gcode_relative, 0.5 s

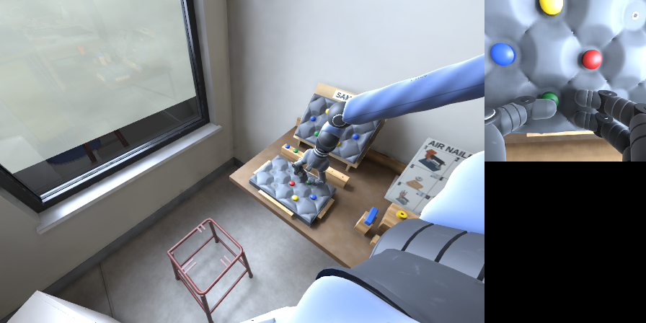R 558 -568 48, 12 4 -99, 92 36 13, 22, tips 0 -23 157, 15 21 160, -15 22 160. Base. Head -25 44. Camera 127 -44 765, 65 -30 -70, -42 -91 0

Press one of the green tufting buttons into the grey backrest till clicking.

G91 G1 X0.5 Y0.2 Z-4.8 A0.0 B0.0 C0.0 S22.6
M100 (thumb) 0.0 -0.4 2.0
